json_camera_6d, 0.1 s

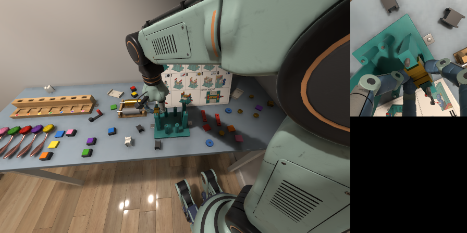R -66 -27 503, 5 61 79, -53 -66 54, 15, tips 0 -7 146, 29 16 146, -5 4 147. Base. Camera 507, 0 -60 -80
{"arm": {"position": [-0.066, -0.027, 0.503], "rotation": [-0.849, 0.441, -0.291, -0.526, -0.656, 0.541], "gripper": 0.015, "thumb": [0.000, -0.007, 0.146], "index": [0.029, 0.016, 0.146], "middle": [-0.005, 0.004, 0.147]}, "base": [0.000, 0.000, 0.000]}

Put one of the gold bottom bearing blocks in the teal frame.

{"arm": {"position": [-0.066, -0.014, 0.520], "rotation": [-0.849, 0.441, -0.291, -0.526, -0.657, 0.539], "gripper": 0.000, "thumb": [0.000, -0.002, 0.144], "index": [0.022, 0.012, 0.144], "middle": [0.004, -0.002, 0.141]}, "base": [0.000, 0.000, 0.000]}
